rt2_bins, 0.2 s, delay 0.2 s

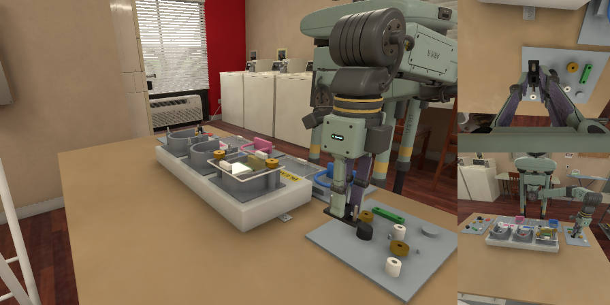R 702 317 80, 0 0 -100, -100 0 0, 19. Base. Camera 1073 500 309, -56 -75 -34, -79 61 -3

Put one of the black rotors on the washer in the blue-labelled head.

0 130 98 148 128 127 127 231 128 128 128
